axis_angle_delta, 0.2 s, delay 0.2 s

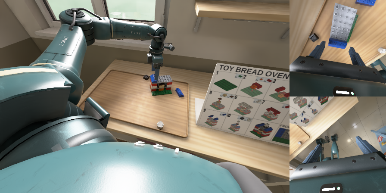R 396 -264 330, 0 0 -100, 0 -100 0, 110. L 522 337 130, 0 0 -100, -67 -74 0, 76. Base. Head 40 48. Camera 90 51 495, 52 43 -74, 64 -77 0

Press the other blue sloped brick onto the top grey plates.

right position: 0.0 0.0 0.0
left position: 3.2 -6.9 -0.1; rotation: -0.12 0.13 0.98 1.8
